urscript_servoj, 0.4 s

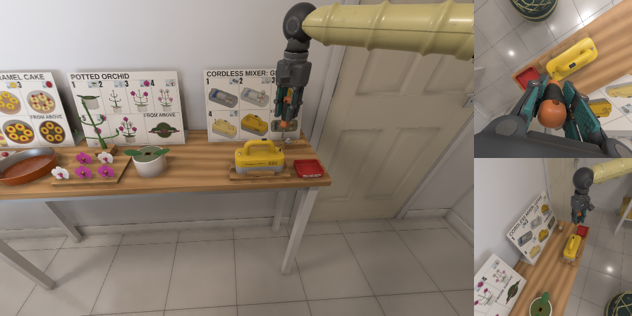R joints 125 28 71 92 -60 -88 -86, 750 -48 236, 1 0 -100, 59 80 1, 30. Torso joints 503. Camera 136 13 514, 78 12 -61, 16 -99 0
servoj([2.1763, 0.4960, 1.2445, 1.6003, -1.0505, -1.5437, -1.4948])
rq_move(187)
set_torso([0.503])

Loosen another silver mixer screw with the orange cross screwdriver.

servoj([2.1242, 0.5092, 1.3362, 1.5853, -1.0877, -1.6101, -2.0628])
rq_move(207)
